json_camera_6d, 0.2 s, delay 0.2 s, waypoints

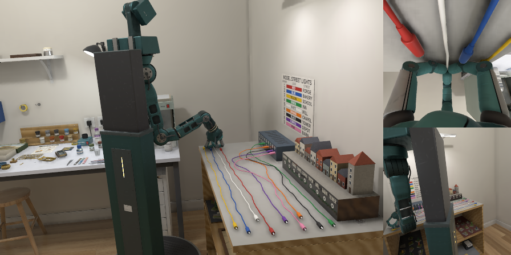R 131 115 1892, -1 65 76, -92 -30 25, 2, tips 0 -10 136, 10 6 135, -6 3 133. Base. Camera 572, -7 -97 -24
{"arm": {"position": [0.131, 0.115, 1.892], "rotation": [-0.390, 0.695, -0.604, -0.921, -0.302, 0.248], "gripper": 0.002, "thumb": [0.000, -0.010, 0.136], "index": [0.010, 0.006, 0.135], "middle": [-0.006, 0.003, 0.133]}, "base": [0.000, 0.000, 0.000]}

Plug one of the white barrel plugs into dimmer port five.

{"arm": {"position": [0.138, 0.075, 1.883], "rotation": [-0.387, 0.699, -0.602, -0.922, -0.298, 0.247], "gripper": 0.000, "thumb": [0.000, -0.003, 0.132], "index": [0.001, 0.000, 0.130], "middle": [0.000, -0.001, 0.129]}, "base": [0.000, 0.000, 0.000]}
